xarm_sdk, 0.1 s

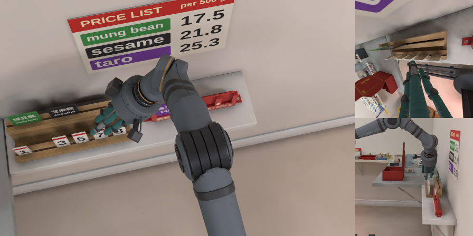R 693 244 122, 8 60 -79, 44 -73 -52, 30. Base. Camera 247 193 1300, 33 -11 -94, -31 -95 1
arm.set_servo_cartesian([693.1, 244.1, 122.1, -146.9, -18.9, 19.2])
arm.set_gripper_position(196)
base.move(0.0, 0.0, 0.0)

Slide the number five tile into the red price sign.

arm.set_servo_cartesian([695.8, 268.7, 114.9, -146.8, -19.1, 19.0])
